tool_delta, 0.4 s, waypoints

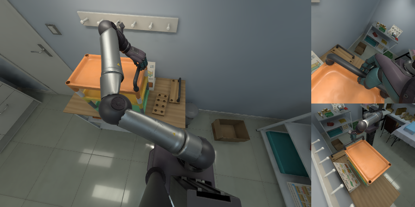R -93 448 520, -4 99 15, 100 5 -8, 17, tips 15 27 124, 21 60 125, 4 59 125, -13 58 122, -28 57 110. Base. Camera 959, 0 88 48, 100 0 0

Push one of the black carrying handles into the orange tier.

R498501512499499500486t498512497i500495498m500497499r501498499l500500500 B500500500
